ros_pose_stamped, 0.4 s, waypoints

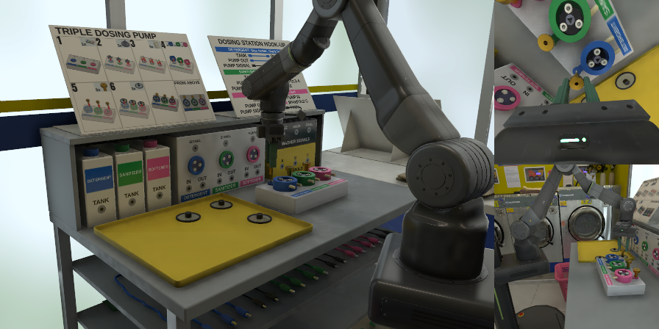R 538 -331 123, 0 0 -100, -57 82 0, 27. Base. Camera 93 826 418, 40 -88 -24, -91 -42 1
pose: {position: {x: 0.5376, y: -0.3308, z: 0.1228}, orientation: {x: 0.302, y: -0.953, z: -0.001, w: 0.002}}
gripper: {position: 0.0271}
base: {forward: 0.0000, left: 0.0000, turn_left: 0.000}

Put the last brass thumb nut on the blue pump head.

pose: {position: {x: 0.5378, y: -0.3300, z: 0.1030}, orientation: {x: 0.306, y: -0.952, z: 0.002, w: -0.003}}
gripper: {position: 0.0140}
base: {forward: -0.0001, left: -0.0001, turn_left: 0.000}
